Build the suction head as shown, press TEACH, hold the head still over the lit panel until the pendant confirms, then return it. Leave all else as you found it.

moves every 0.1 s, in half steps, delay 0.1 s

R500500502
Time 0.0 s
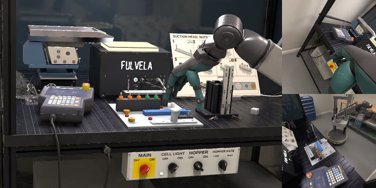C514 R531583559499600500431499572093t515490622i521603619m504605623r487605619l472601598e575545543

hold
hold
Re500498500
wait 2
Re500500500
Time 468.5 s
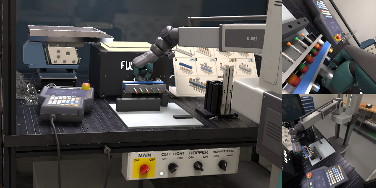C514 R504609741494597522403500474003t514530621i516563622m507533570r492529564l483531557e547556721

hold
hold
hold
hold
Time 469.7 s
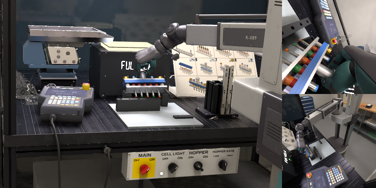C514 R506601736488588545404500473003t515529622i516562622m507533570r492529564l483531557e552552705

R507484475517500505500
R509486473517500505500
R509488473515500505500
R509490475515500505500
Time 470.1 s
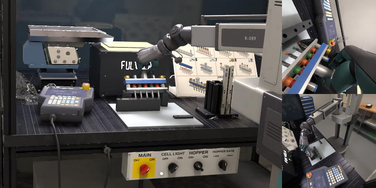C514 R507598731484581557403500474003t515529622i516562622m507533570r492529564l483531557e555552694

R507490477513500505500
R509490477511500504500
R508490479511500504500t507542476i509460480
R508488481509500504500
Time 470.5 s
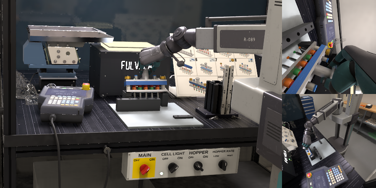C514 R508596726482574565404500474003t516529622i516562622m507533570r492529564l483531557e558553685

R505486483508500502500
R505484487508500502500
R504486491506500503500
R503488494
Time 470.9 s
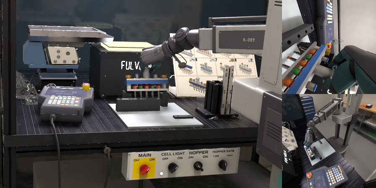C514 R509594723481569570404500474003t516530622i516562622m507533570r492529564l483531557e560553679

hold
R502496500500500500500t504541476i509458479
hold
hold
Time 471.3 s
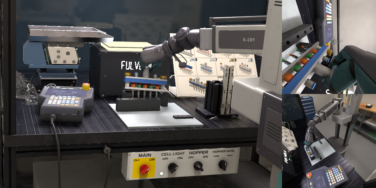C514 R509593723481568571404500474003t518530622i516563622m507533570r492529564l483531557e561553678

R504496499504500501500
R505494497512498500500
R505494495520498500500t503540476i509458478
R503494494525496499500
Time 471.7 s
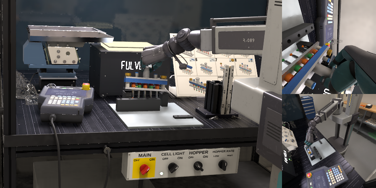C514 R510593722480563575404501473002t518530622i516563622m507533570r492529564l483531557e561553677

R503494494525496499500
R505496497522498500500
R504496499516498501500
R504496499510498500500
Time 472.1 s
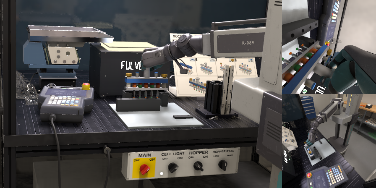C514 R510592722479550584404507472002t518530622i516562622m507533570r492529564l483531557e562557671

Rt502541476
R502498500502500500500
hold
hold
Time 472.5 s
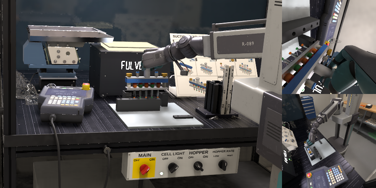C514 R510592722478547586404508471002t518530622i516562622m507533570r492529564l483531557e563558670

hold
hold
hold
R500500500504500503500
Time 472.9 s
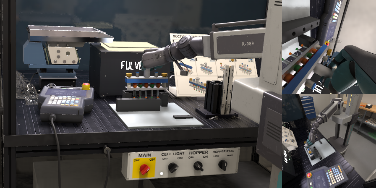C514 R510592722478547586404508471002t518530622i516562622m507533570r492529564l483531557e563558670

R500506500509500504500
R502508500509500504500t501541476
R502506500507500503500
hold
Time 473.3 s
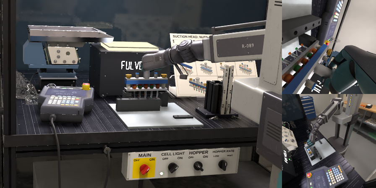C514 R510593722477541588404507472002t517530622i516562622m507533570r492529564l483531557e563561669

R502500500
hold
hold
hold
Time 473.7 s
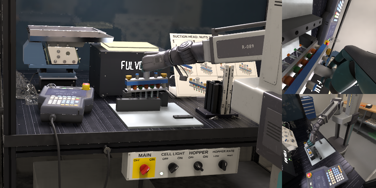C514 R510594722477540589404507472002t516530622i516562622m507533570r492529564l483531557e563562669

R502498500499502504500
R504498501498504508500
R504498501498504508500
R504498501499502506500
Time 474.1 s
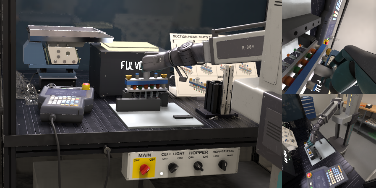C514 R510594722477540589404503474002t516530622i516562622m507533570r492529564l483531557e564563668

hold
hold
hold
hold
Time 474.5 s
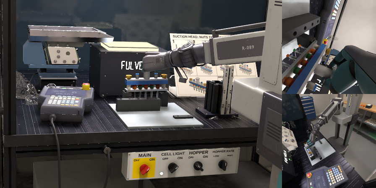C514 R510594722477540589403502474002t515530622i516562622m507533570r492529564l483531557e564563668

R502498500
R502500500
hold
hold
hold
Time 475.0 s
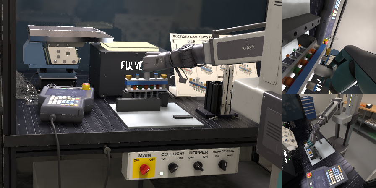C514 R510594722477540589403502474002t515530622i516562622m507533570r492529564l483531557e564564668

R502498498500502502500
R502498498501502506500
R504500499501502504500
R504504501
